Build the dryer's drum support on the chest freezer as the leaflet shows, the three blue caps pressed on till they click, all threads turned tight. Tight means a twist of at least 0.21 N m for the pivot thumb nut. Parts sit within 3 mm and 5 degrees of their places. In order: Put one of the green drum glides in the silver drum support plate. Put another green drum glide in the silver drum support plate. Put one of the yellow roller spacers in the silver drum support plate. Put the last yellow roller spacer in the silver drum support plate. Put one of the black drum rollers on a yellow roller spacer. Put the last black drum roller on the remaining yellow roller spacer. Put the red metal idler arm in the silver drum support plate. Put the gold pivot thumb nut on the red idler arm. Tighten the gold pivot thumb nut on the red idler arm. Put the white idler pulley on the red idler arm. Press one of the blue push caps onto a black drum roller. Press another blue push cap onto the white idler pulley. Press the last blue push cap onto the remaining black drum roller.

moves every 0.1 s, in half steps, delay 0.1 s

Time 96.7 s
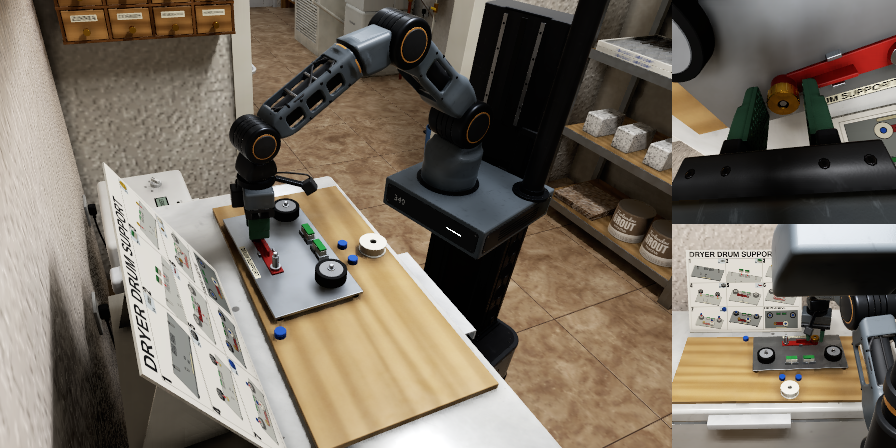C535 R471649454499600500533500406034e536565498

R500500500500438500500
R500500500500478500500
hold
hold
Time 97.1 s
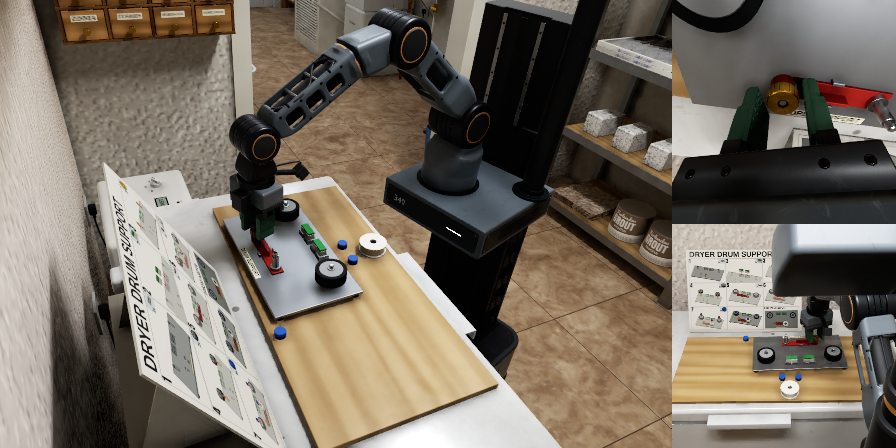C535 R471649454499600500573500432033e536565498

hold
hold
hold
R501500498501540498500
R501500498501580498500
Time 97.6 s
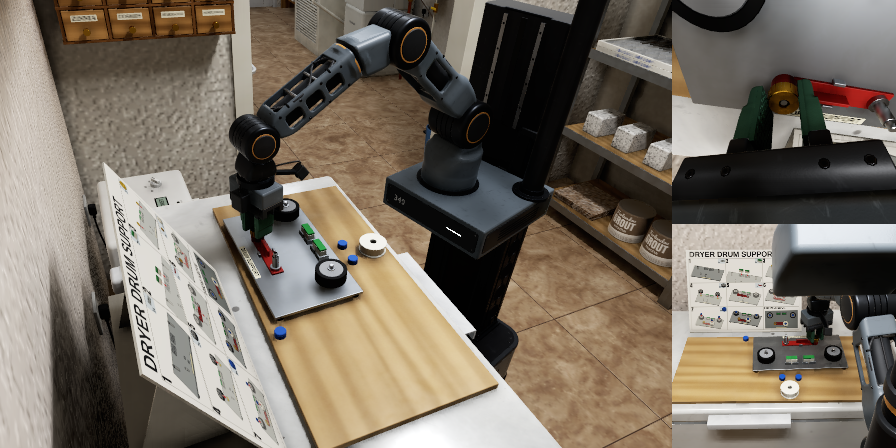C535 R471649454499600500573500432026e536565498

R501500498500596500500
R501500498500598500500
R501500498500600500500
R501500498500598500500
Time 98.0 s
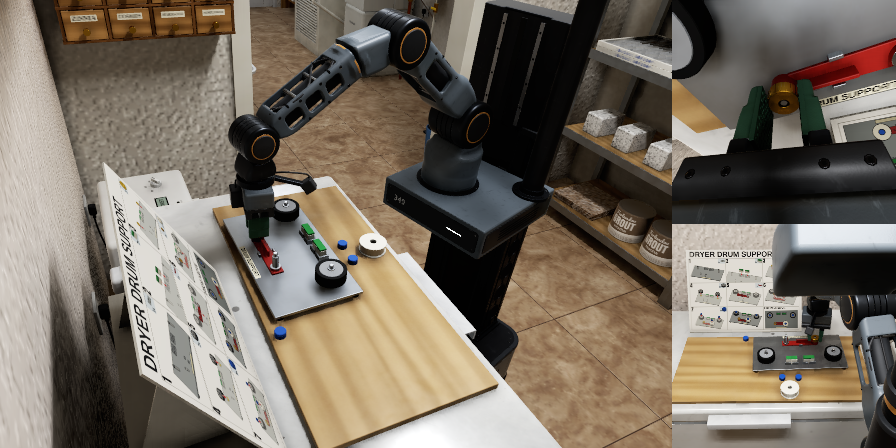C535 R471649454500600500517500402026e535566498

R501500498500584500500
R501500498500570500500
R501500498500564500500
R501500498500564500500
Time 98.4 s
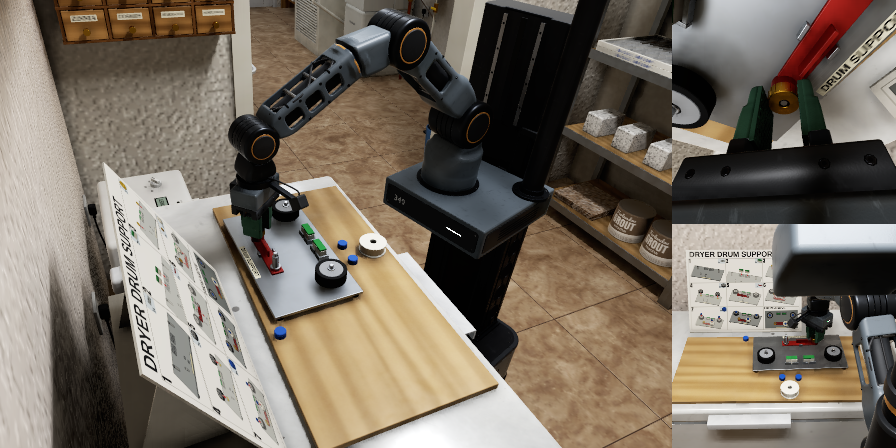C535 R471649454500600500457500410026e535566498

R501500498500564500500
R501500498500564500500
R501500498500564500500
R500500500500480500500
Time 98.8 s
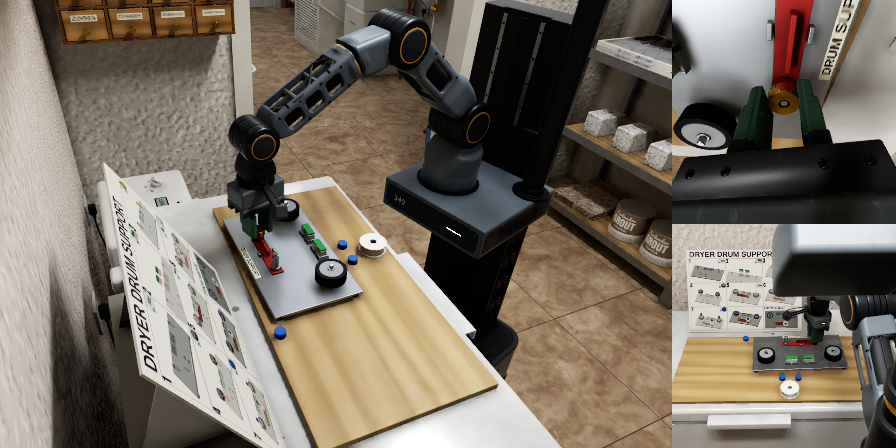C535 R471649454500600500421500439026e535566498

hold
hold
R500500500500498500500
hold
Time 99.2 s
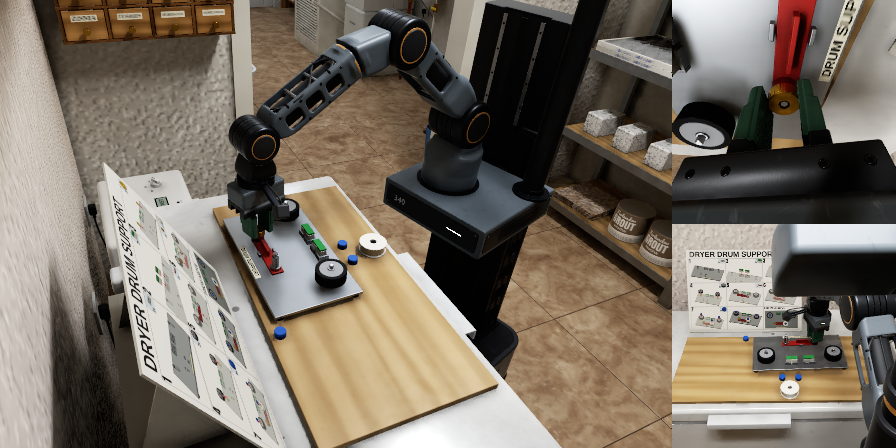C535 R471649454500600500427500432026e535566498

R499500502500504500500
R499500502500514500500
R498500504500524500500
R498500504500528500500
R498500504500524500500
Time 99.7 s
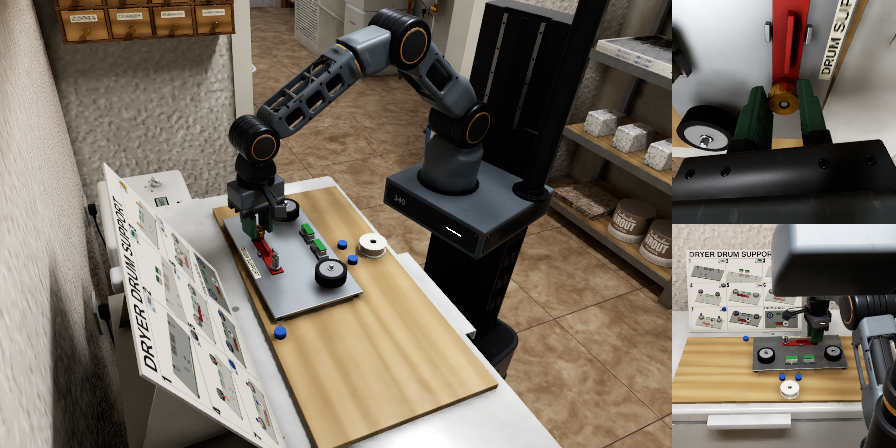C535 R471649454500600500421500438026e535566498

R498500504500514500500
hold
hold
R500500500500500500500
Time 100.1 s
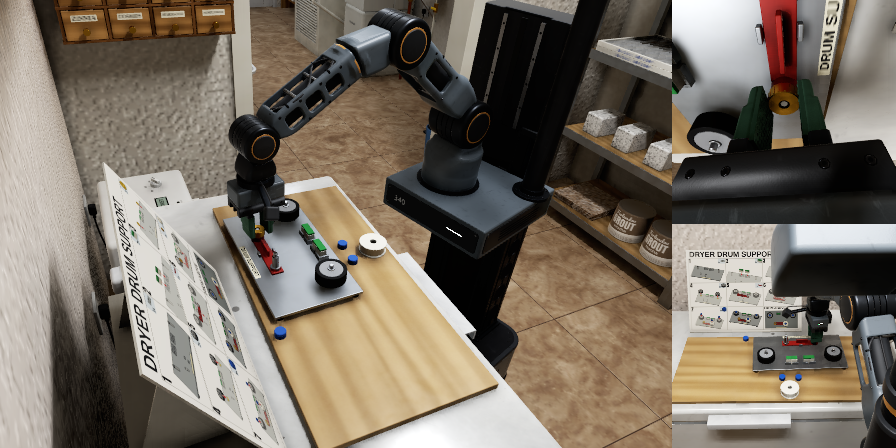C535 R471649454500600500415499447026e535566498

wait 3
R499500502500500500510
hold
R500500500
hold
hold
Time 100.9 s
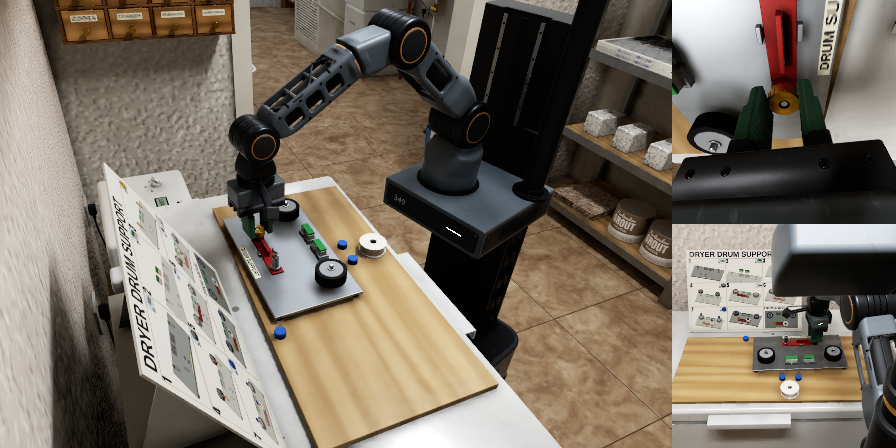C535 R471649454500600500415499447030e535566498

hold
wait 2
R502482501498502499500
R511464501492502498534
R535462501484502492500
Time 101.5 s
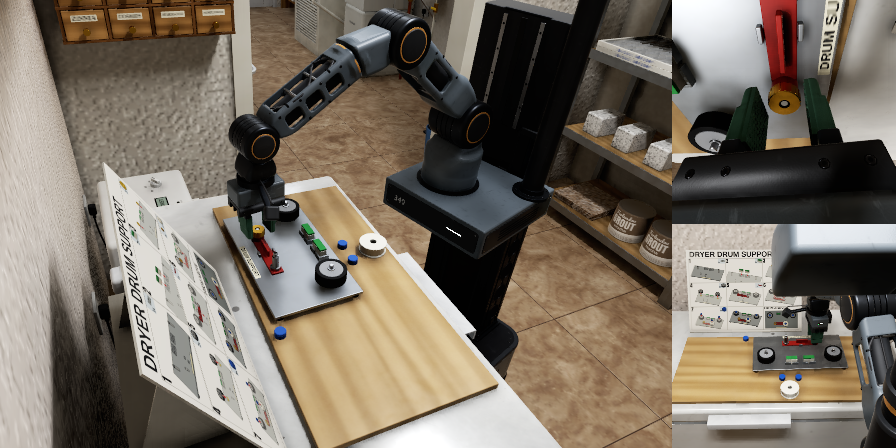C535 R471648454500600499415499447036e536565498

R560472499476500484500
R575480495467502480500
R582486494464504479500
R581490496464506479500
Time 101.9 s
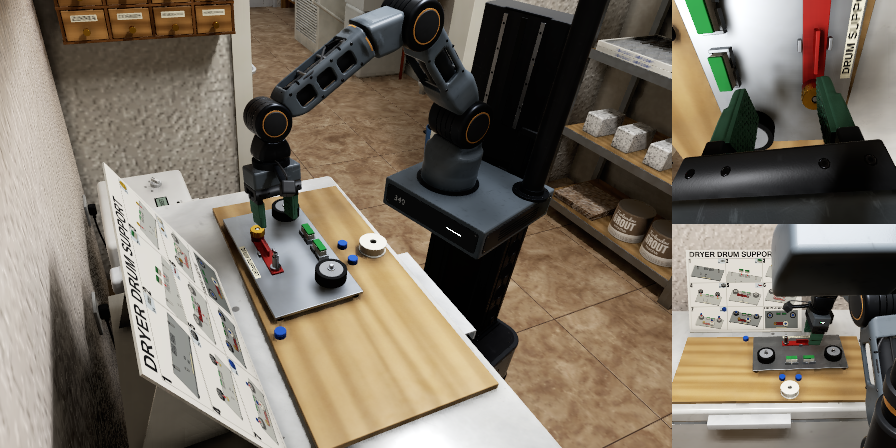C535 R483641454509598482414498448060e542557504

R580494495464510479500
R582496494463514480500
R584496495462516482500
R590498496463520485500
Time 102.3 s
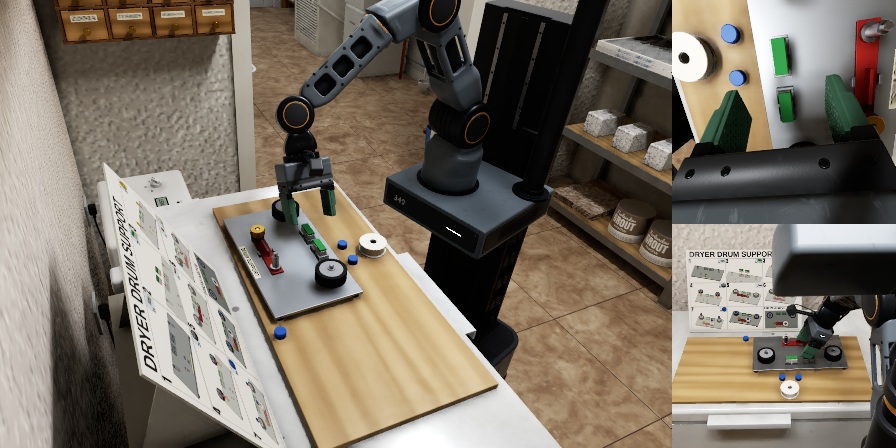C535 R500640452520587455411497455070e550550511

R597500497467522486500
R596504499475518488500
R586510501482514491500
R564516501490510493500
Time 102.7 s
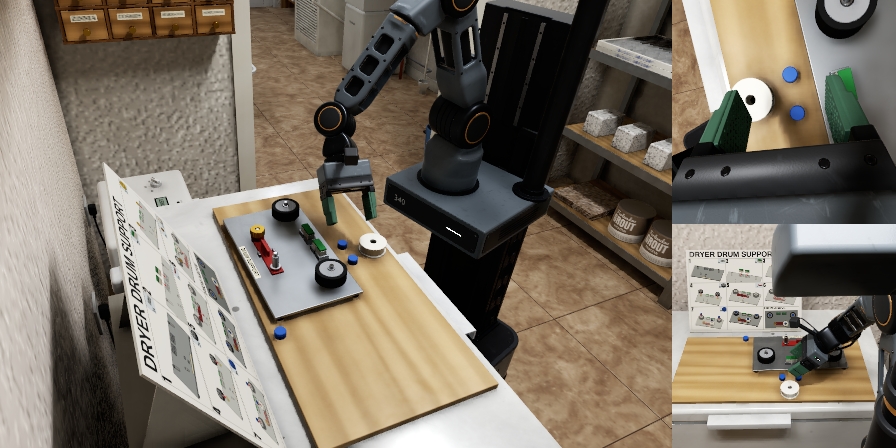C535 R520640451520572433405497469070e561545517

R539520501496504494500
R518514500
R506506501499500497500
hold
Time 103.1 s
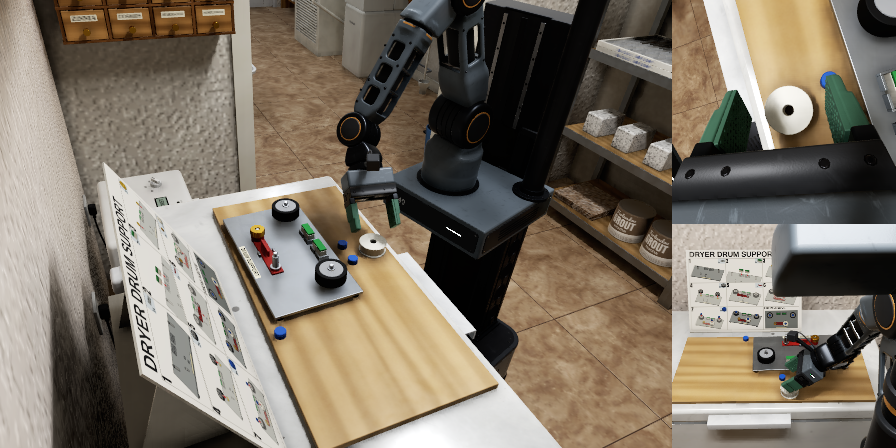C535 R530643451519568429404499473070e564544517

hold
R499514497
R501528494502500501500
R501540494
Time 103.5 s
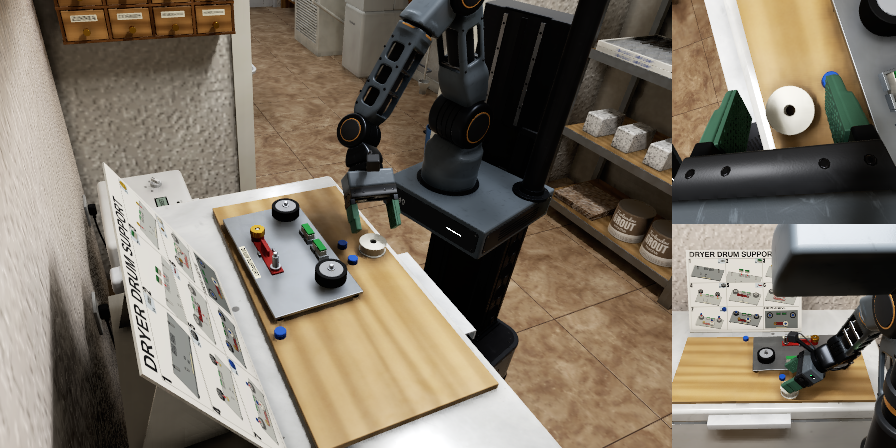C535 R530644451519567428404500473070e563544517

R501542498500502500500
R500536500
R500526500
R500514500
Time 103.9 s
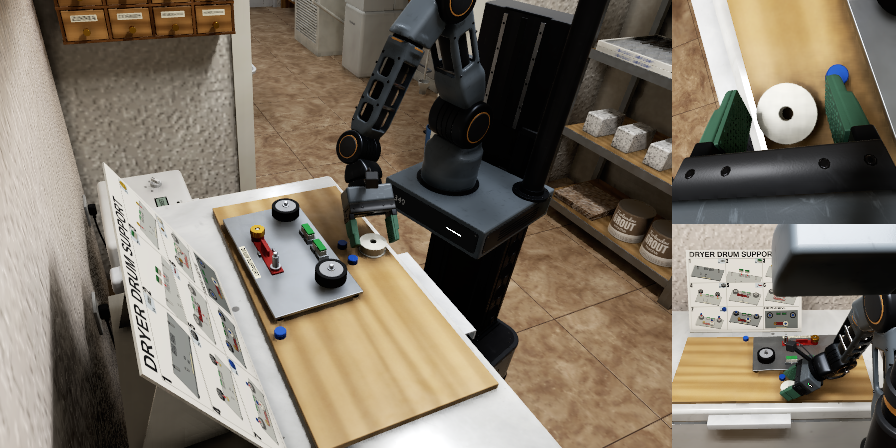C535 R530653450519567429403500474070e557547512

hold
hold
R500498500503500499475
hold
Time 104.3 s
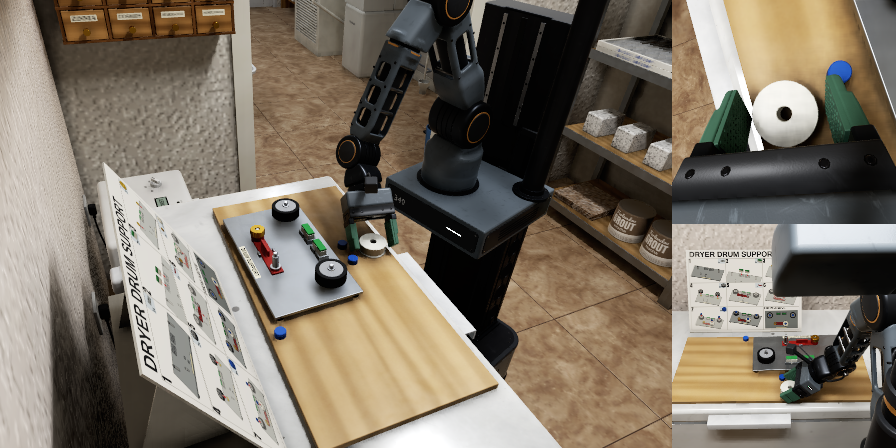C535 R530654450519567429403500474070e555548511

R500500500500500500500
hold
R500500500
hold
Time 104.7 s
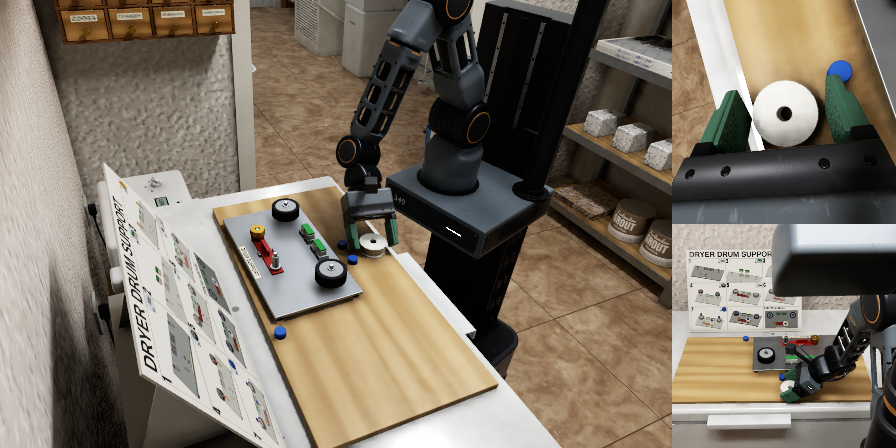C535 R530654450519568429403500474070e555548511

hold
hold
hold
hold
hold
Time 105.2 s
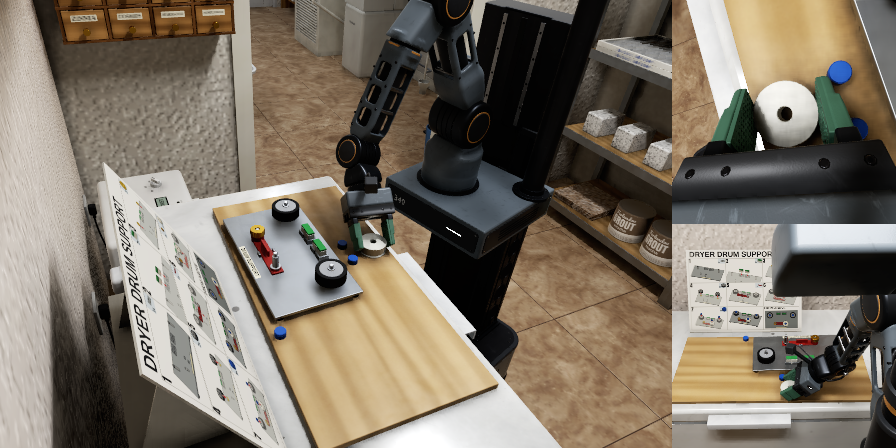C535 R530654450519568429403500474054e555548511

hold
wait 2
R498480499499500502500
R496458498498502504500
R486436493497508507500
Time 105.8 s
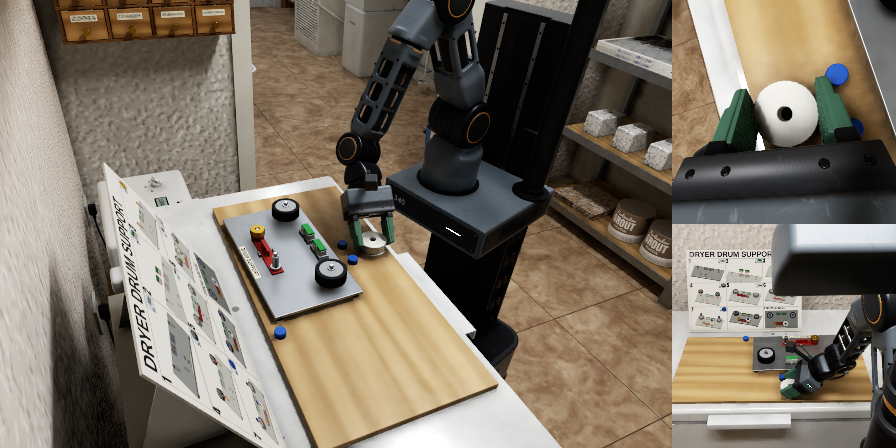C535 R530651450518568429403499475054e557547512

R467426485495514511500
R438428471496522509500
R413442459497528505500
R397464452500532500500
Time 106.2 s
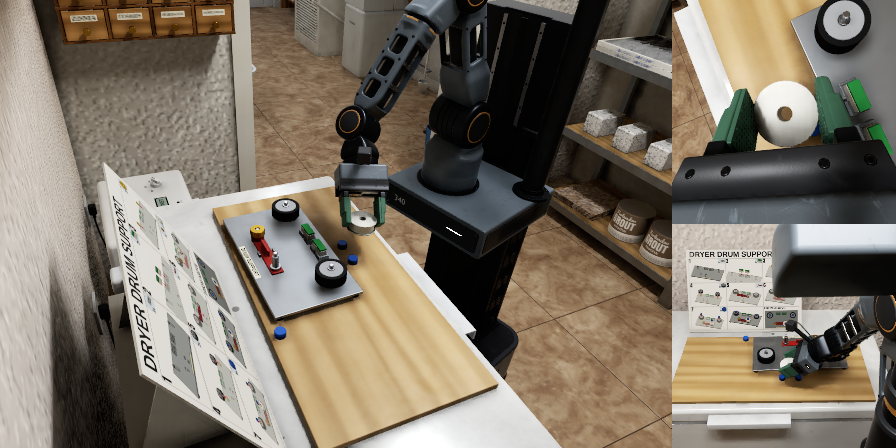C535 R520637446505567426401493487054e565543518

R391484449503534495500
R389496450501536494500
R391504451501534494500
R403510457498530495500
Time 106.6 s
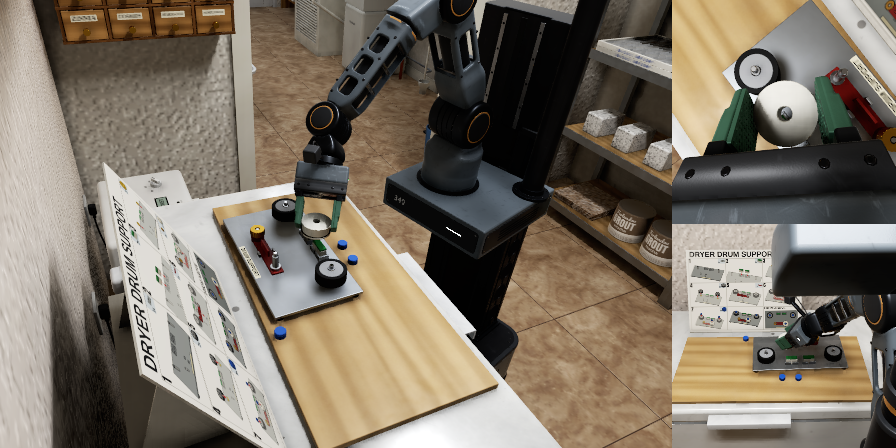C535 R497633435489567427401496512054e558547512

R422514463497522496500
R447520477499514497500
R468524487501510498500
R486518496
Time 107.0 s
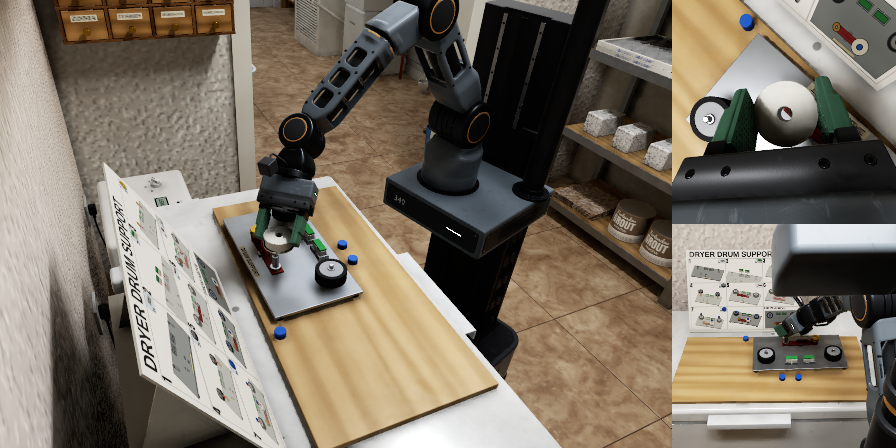C535 R482636428481568429403500526054e548553505

hold
R500500500
hold
R500502500
R499510502
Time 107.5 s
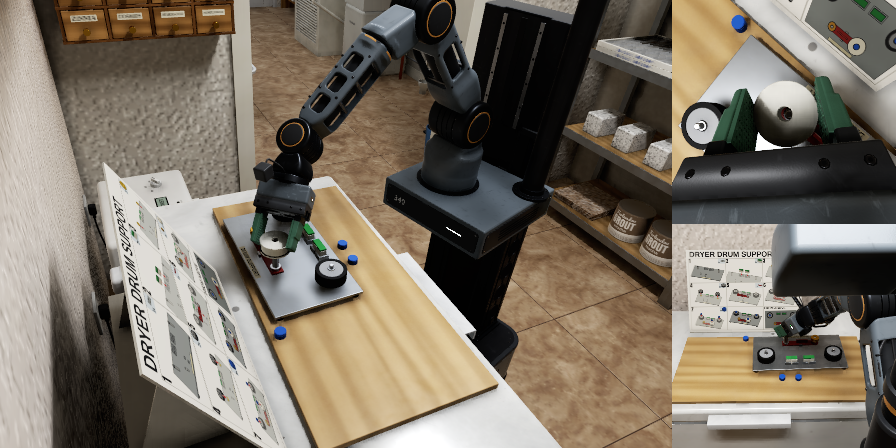C535 R481638428480568429404500527054e546555504

R499518502
R500522500
R500520500
R500512500
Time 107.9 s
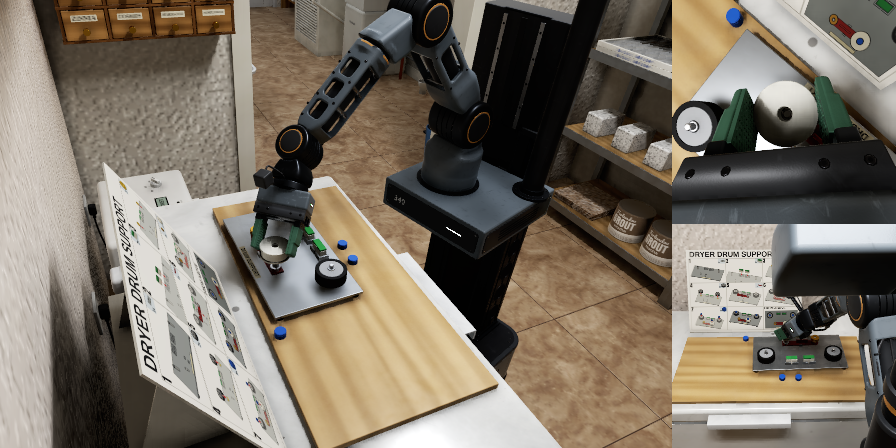C535 R481642428480568429404500527054e545556503

hold
R500502500
hold
R500502500
R500510500
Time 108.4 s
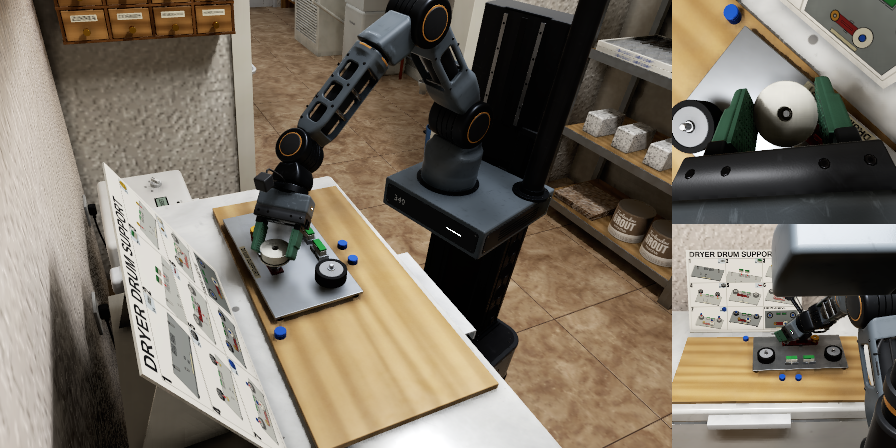C535 R481643428480568429404500527054e544556502

R500520500
R500524500
R500520500500500500513
R500510500
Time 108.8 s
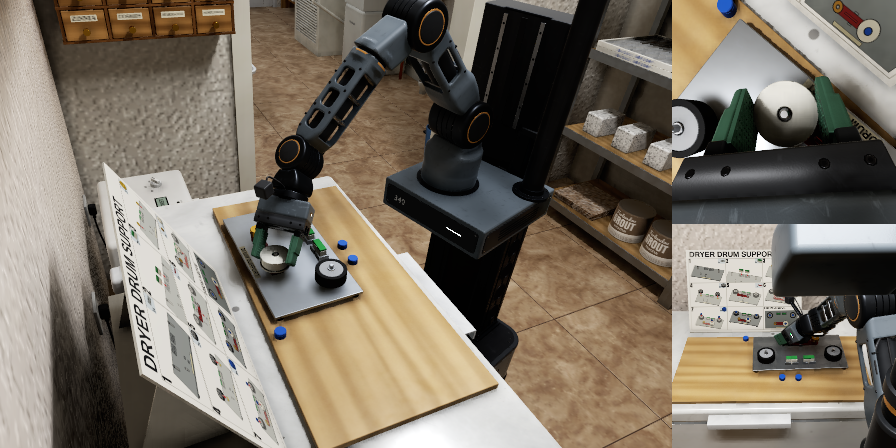C535 R481647428480568429404500527054e543558501

R500504500
hold
hold
hold
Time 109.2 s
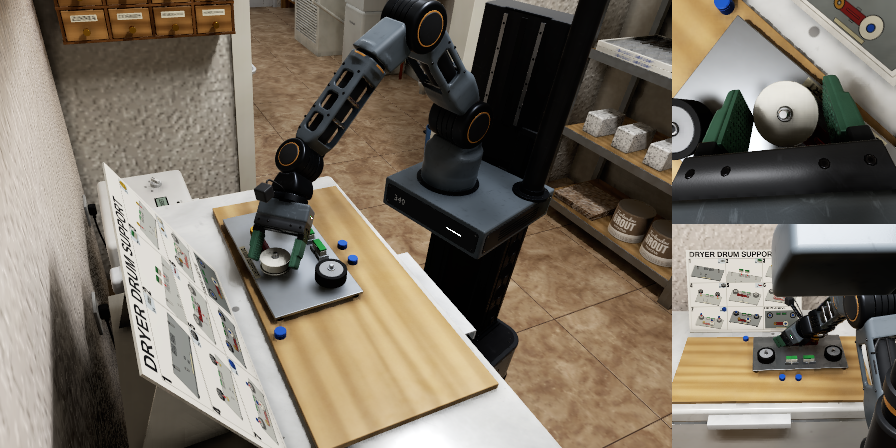C535 R481648428480568429404500527067e542559501

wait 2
R500476500
R501456494498498499467
R506450463497494501500
R511460425494488504500
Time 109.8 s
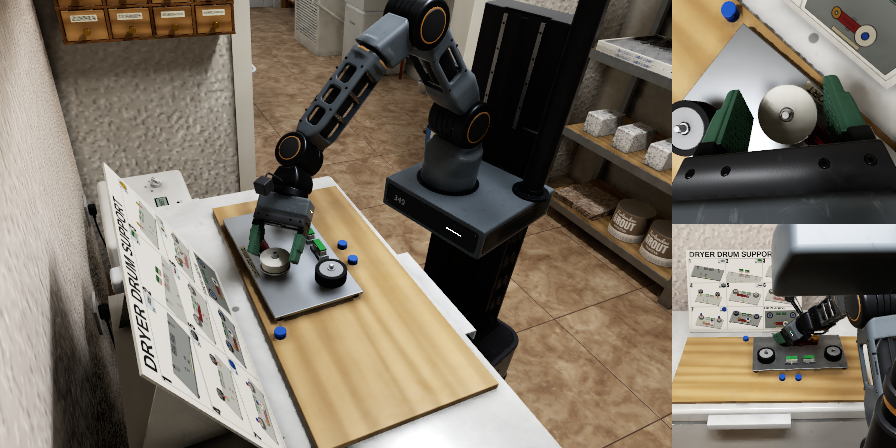C535 R481643428481567429404500526067e544557502

R515478392494484504500
R518492378495482502500
R519504385496484500500
R516512404496488500500
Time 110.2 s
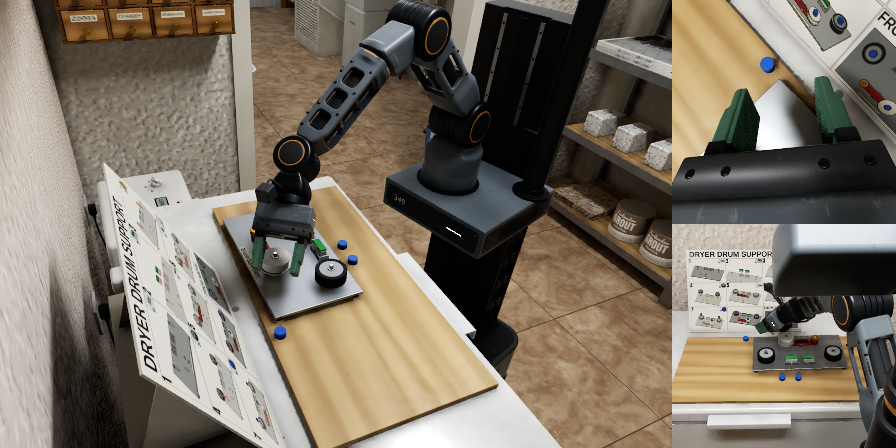C535 R484638407487565425401499516049e543562494

R511522434498492499500
R505526461
R501518483498498499500
R500506496
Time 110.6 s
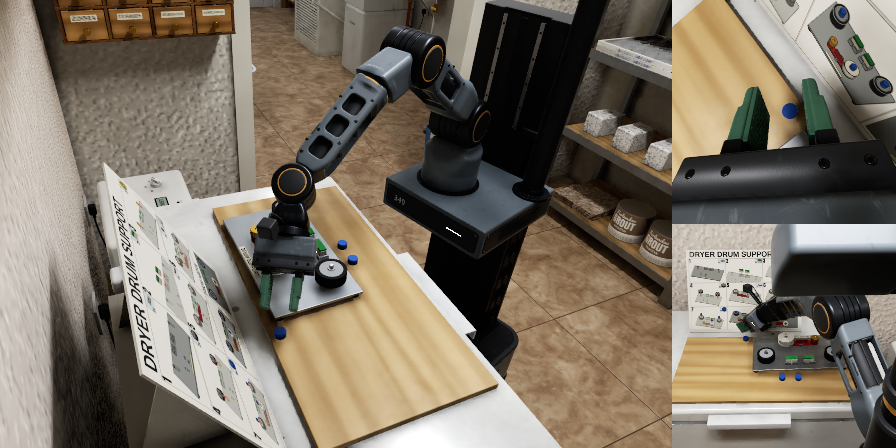C535 R487642392493564424400500509034e541571485

R500500500
hold
hold
hold
R499514502
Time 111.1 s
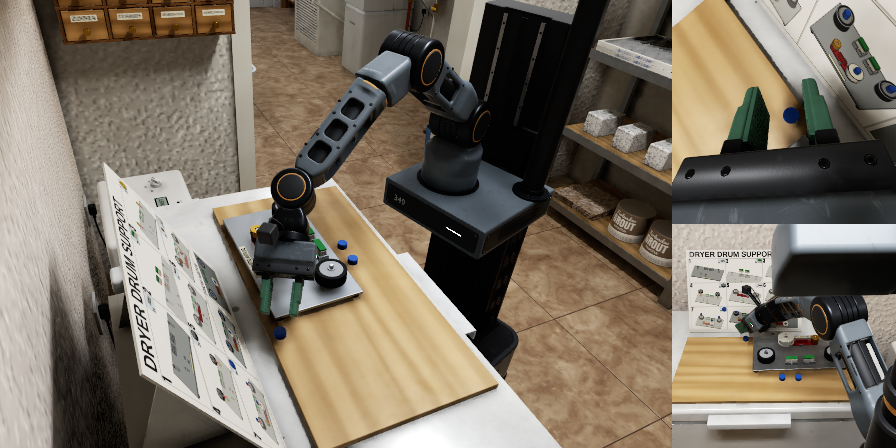C535 R487642391493563423400500509034e541571485

R499530502
R500542500
R500544500
R500536500
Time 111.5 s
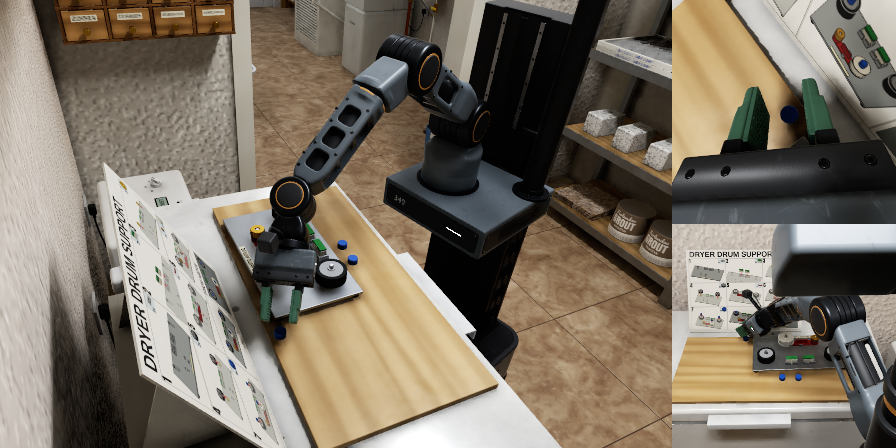C535 R487648391493563423400500509034e540574483

R499526502
R500512500
hold
hold
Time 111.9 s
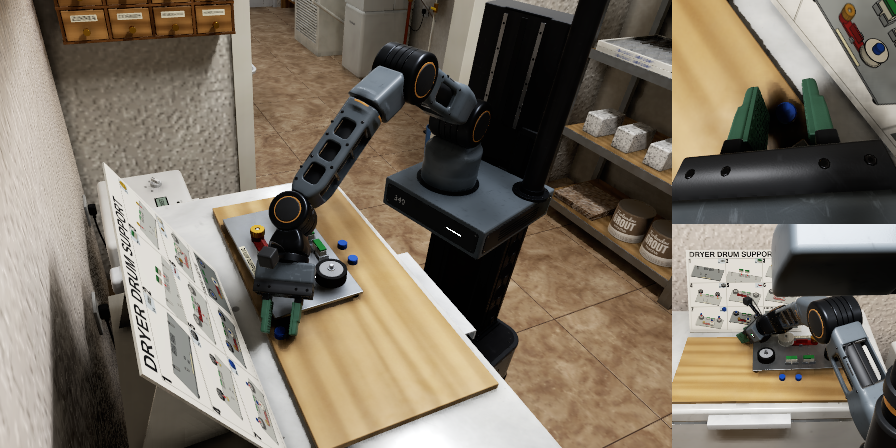C535 R487654391493563423400500509034e538577482

R500500500501500498476
hold
hold
hold
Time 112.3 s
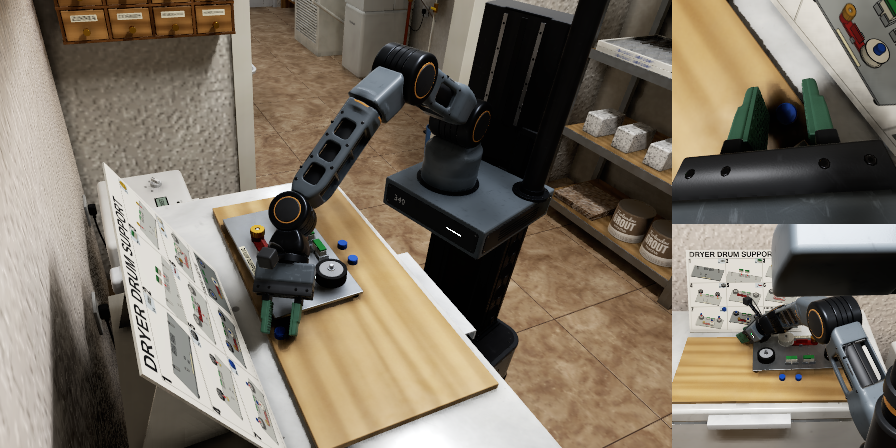C535 R487654391494564423400501509034e538577482

hold
hold
hold
hold
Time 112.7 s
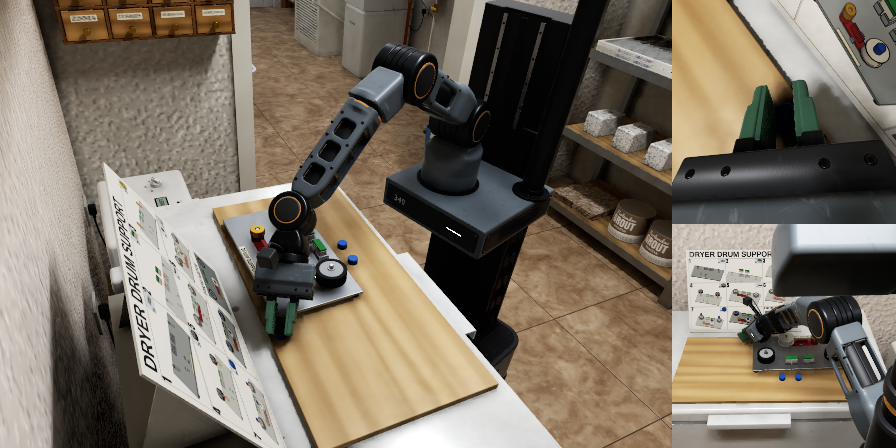C535 R487654391494564423400501509019e538577482

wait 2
R500480500
R501458503
R506436510
R513426519
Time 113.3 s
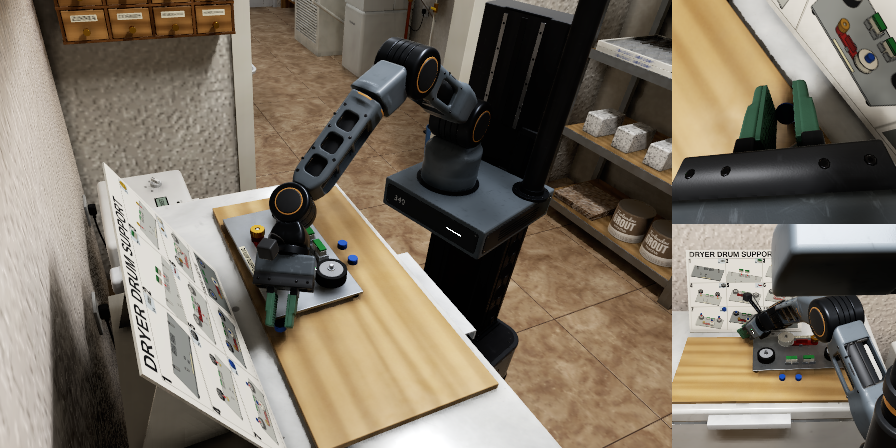C535 R487648392494564423400501509019e539574483

R530426545
R546440570
R559464585500500500500
R562488589
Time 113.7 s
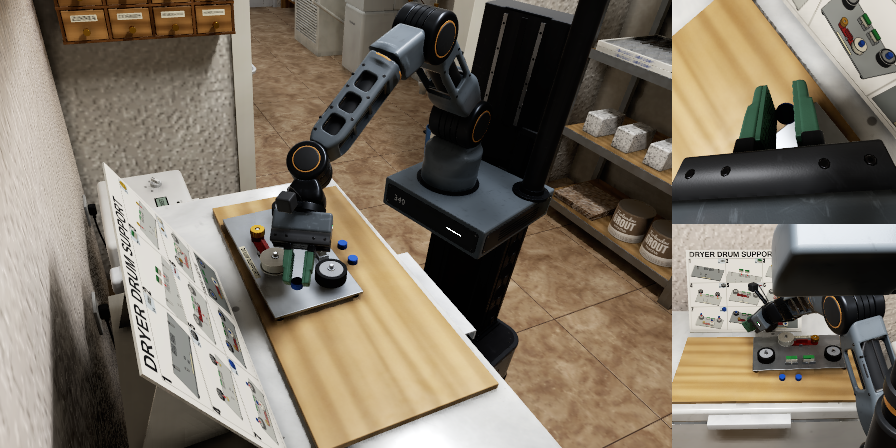C535 R495634403493563423400500509019e547561492

R557506582
R547514569
R532522546
R519526526
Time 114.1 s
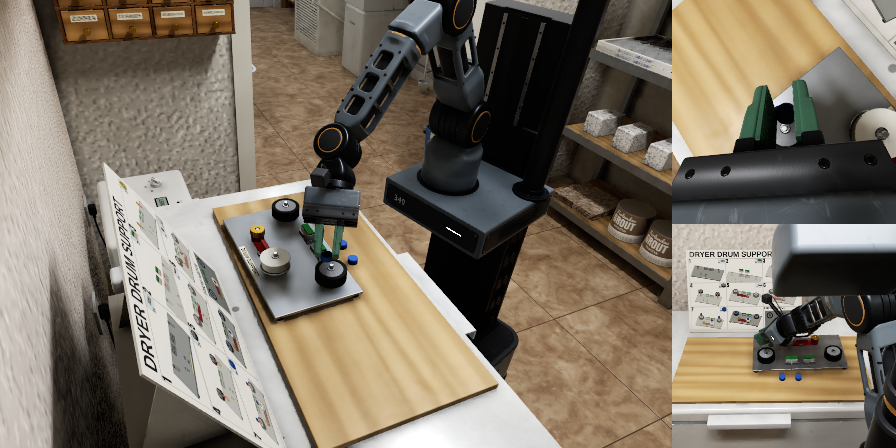C535 R506635419493563423400500509019e555551503

R508520511
hold
hold
hold
R498506499
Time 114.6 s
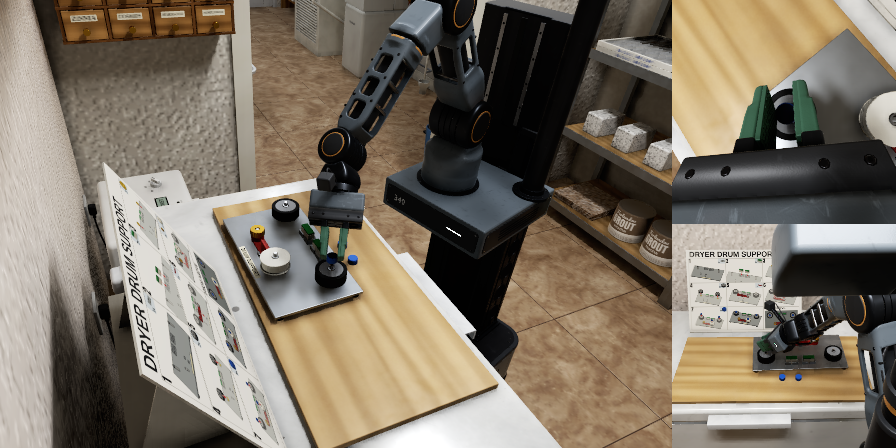C535 R508638421493563423400500509019e556550504

R498512499
R500514500
R500512500
R500508500
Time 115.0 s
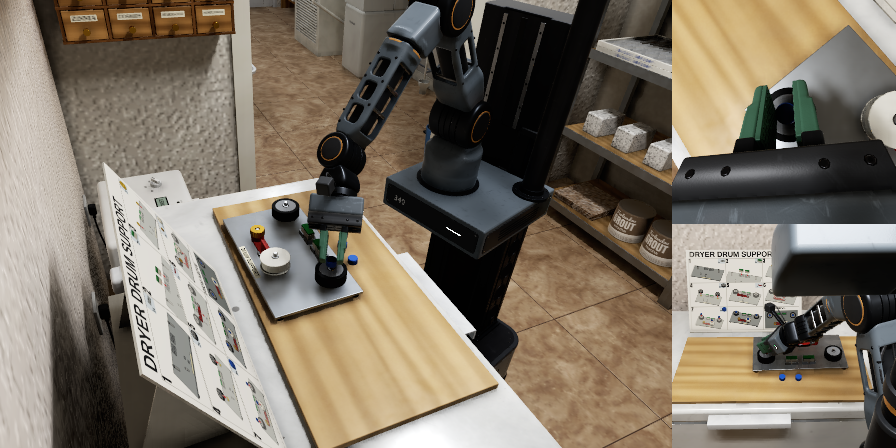C535 R507640421493563423400500509019e555551503

hold
hold
R500506500
R500512500
R500516500
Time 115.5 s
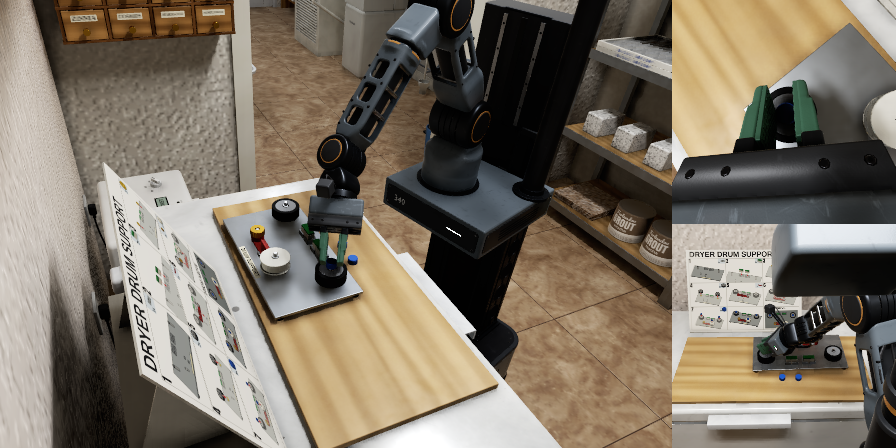C535 R507641421493563423400501509019e554551502

R500514500
R500510500
R500504500
R500500500502500501500
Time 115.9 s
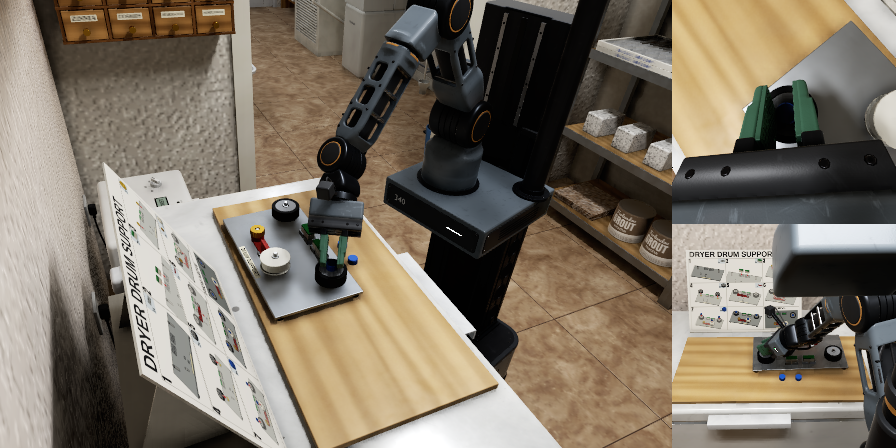C535 R508642421493563423400501509019e554552502

R500498500
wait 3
R500498500500500500512
hold
hold
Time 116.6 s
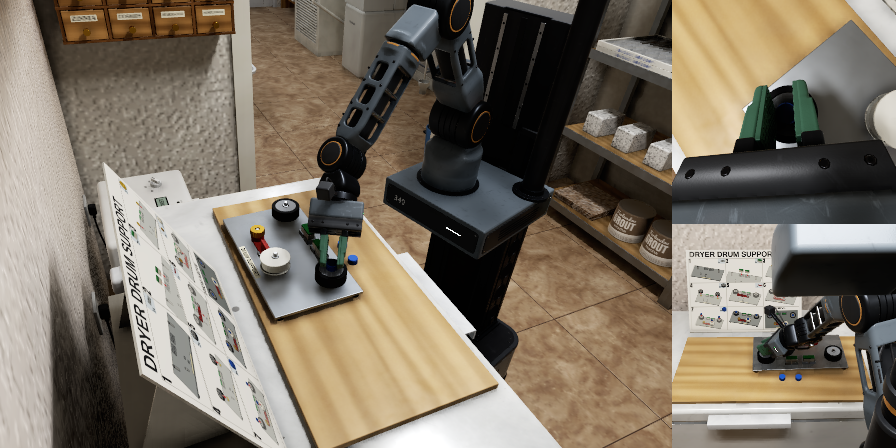C535 R508642421493563423400501509019e554552502

hold
R500500500
hold
hold
